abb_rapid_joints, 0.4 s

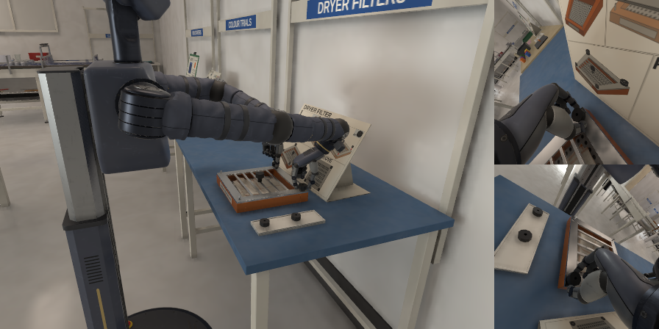R joints 78 -2 -92 24 113 -105 -133, 571 -59 919, 0 0 -100, -94 34 0, 15, tips 15 26 125, 15 68 126, 6 43 74, -10 40 66, -22 39 59. L joints 83 22 -102 84 60 -102 139, 573 170 918, 0 0 -100, -27 -96 0, 15, tips 15 -26 124, 15 -68 126, 6 -44 74, -10 -40 66, -22 -39 59. Torso joints 741. Base. Camera 35 -962 1388, 32 88 -36, 94 -34 0
T_ROB_R: MoveAbsJ [78.4,-1.6,-91.5,23.8,113.0,-105.1,-133.2], vmax, fine, tool0;
T_ROB_R: g_MoveTo 14.7;
T_ROB_R: Set_thumb [14.7,26.0,124.6];
T_ROB_R: Set_index [14.9,67.9,126.0];
T_ROB_R: Set_middle [6.1,43.3,73.9];
T_ROB_R: Set_ring [-9.9,40.3,65.6];
T_ROB_R: Set_little [-21.6,39.5,59.1];
T_ROB_L: MoveAbsJ [82.9,22.2,-102.4,84.4,60.2,-102.5,138.5], vmax, fine, tool0;
T_ROB_L: g_MoveTo 15.1;
T_ROB_L: Set_thumb [15.4,-25.7,124.3];
T_ROB_L: Set_index [14.9,-67.7,125.7];
T_ROB_L: Set_middle [6.1,-43.7,73.6];
T_ROB_L: Set_ring [-9.6,-40.2,66.0];
T_ROB_L: Set_little [-21.6,-39.5,59.2];
Set_torso [740.6];
Set_base [0.0,0.0,0.0];

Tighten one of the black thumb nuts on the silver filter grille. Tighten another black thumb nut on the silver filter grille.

T_ROB_R: MoveAbsJ [76.5,15.7,-88.6,50.3,118.9,-82.7,-97.0], vmax, fine, tool0;
T_ROB_R: g_MoveTo 0.0;
T_ROB_R: Set_thumb [19.0,58.6,110.8];
T_ROB_R: Set_index [21.1,34.9,111.0];
T_ROB_R: Set_middle [6.2,43.4,69.8];
T_ROB_R: Set_ring [-9.9,40.3,61.5];
T_ROB_R: Set_little [-20.6,39.5,56.1];
T_ROB_L: MoveAbsJ [85.8,31.2,-107.8,98.5,48.5,-85.9,116.8], vmax, fine, tool0;
T_ROB_L: g_MoveTo 0.0;
T_ROB_L: Set_thumb [19.3,-61.6,109.2];
T_ROB_L: Set_index [21.4,-32.8,109.4];
T_ROB_L: Set_middle [6.1,-43.7,70.6];
T_ROB_L: Set_ring [-9.6,-40.2,63.0];
T_ROB_L: Set_little [-20.5,-39.5,56.2];
Set_torso [743.9];
Set_base [-0.1,0.0,0.0];
